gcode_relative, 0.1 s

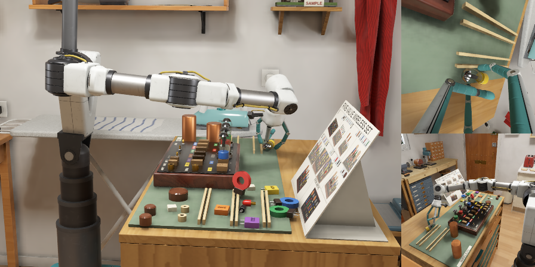R 698 113 29, -9 54 -84, 35 80 48, 67, tips 0 53 155, 29 16 200, -29 17 200. Base. Camera 619 -1800 527, -9 97 -23, 100 9 1

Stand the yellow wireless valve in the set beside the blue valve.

G91 G1 X0.0 Y0.0 Z0.0 A0.0 B0.0 C0.0 S46.5
M100 (index) -5.0 -3.0 1.0
M100 (middle) 6.0 -4.0 1.0
